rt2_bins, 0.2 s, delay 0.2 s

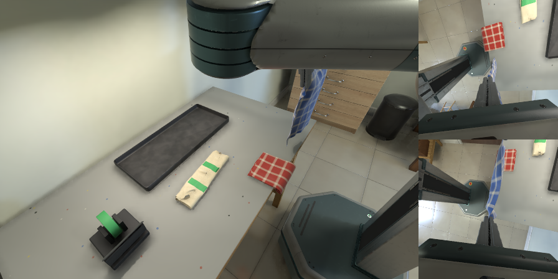R 381 -124 1080, -18 17 -97, 98 3 -18, 2. L 381 119 1081, -18 -14 -97, 98 -3 -18, 2. Base. Camera 259 740 1378, 47 -57 -67, -79 -61 -5

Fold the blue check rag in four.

0 111 128 111 129 137 129 255 111 128 111 128 137 127 255 128 128 128
